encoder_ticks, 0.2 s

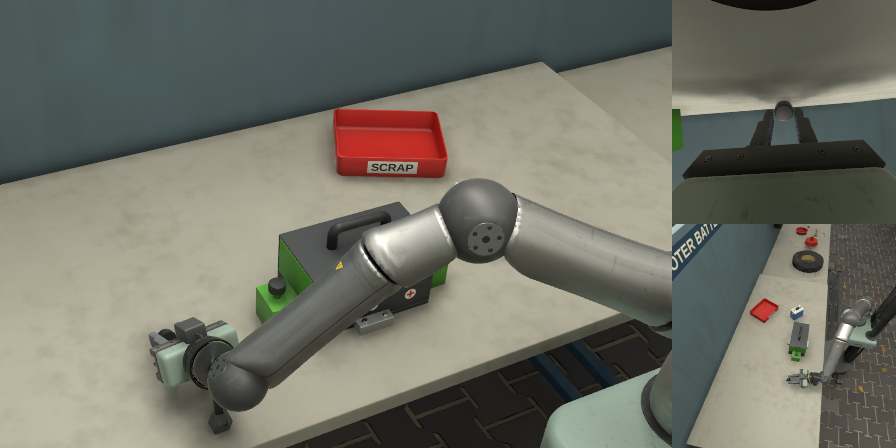R joints -60 62 13 74 -100 59 -52, 481 608 866, 90 11 -43, -13 99 0, 30. Torso joints 493. Camera -519 916 1918, 68 -39 -63, -45 -89 6
1369,2755,2201,2892,908,2719,1459,30,493

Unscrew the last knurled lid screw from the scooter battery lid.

1377,2729,2219,2907,924,2728,1463,35,493
